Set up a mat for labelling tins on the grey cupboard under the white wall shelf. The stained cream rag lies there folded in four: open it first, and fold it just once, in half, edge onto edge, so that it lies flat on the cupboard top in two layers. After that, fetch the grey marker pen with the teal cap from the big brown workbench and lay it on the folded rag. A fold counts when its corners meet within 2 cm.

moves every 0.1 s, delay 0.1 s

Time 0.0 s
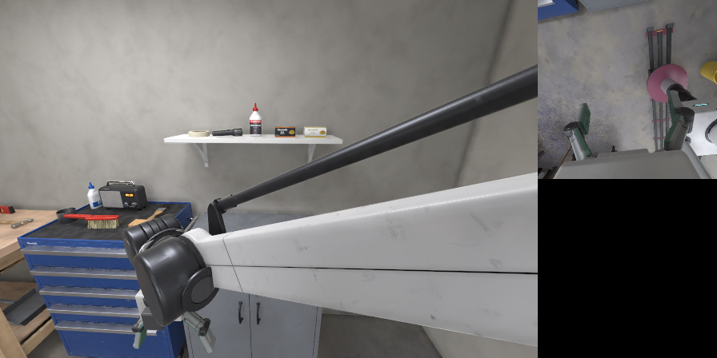C518 R453614323500600500600500493126e538502246 E503518

hold
B503500500
B510500500
B520500500
B530500500
B539500500
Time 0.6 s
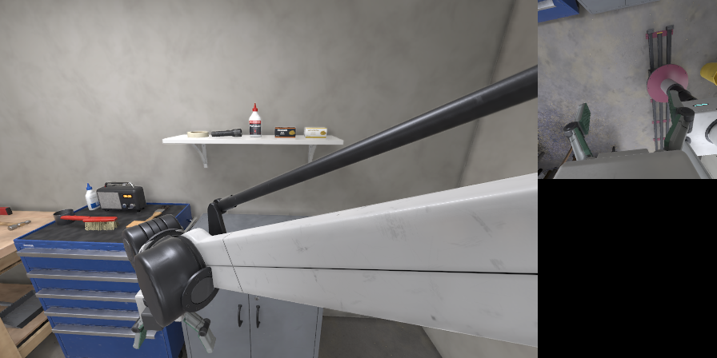C518 R453614323500600500600500493126e538502246 E503518

B547500500
B555500500
B561500500
B565499500
B567499500
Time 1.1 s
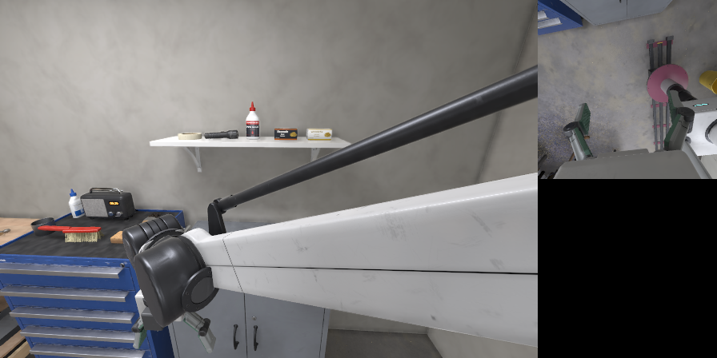C518 R453614323500600500600500493126e538502246 E503518

B569500500
B569500500
B568500500
B565500500
B561500500
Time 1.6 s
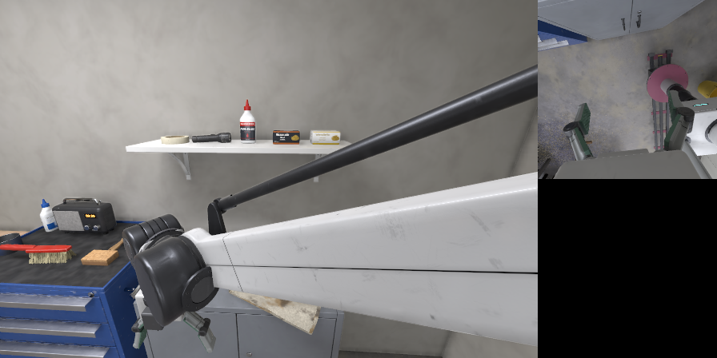C518 R453614323500600500600500493126e538502246 E503518

B555500500
B548500500
B539500500
B531500500
B521500500
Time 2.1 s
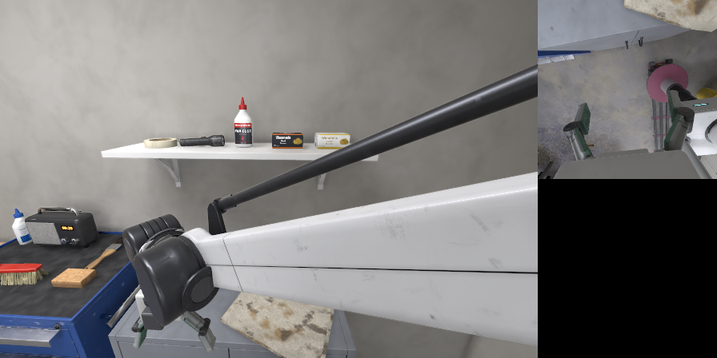C518 R452614323500600500600500493126e537502246 E503518

B511500500
hold
hold
hold
hold
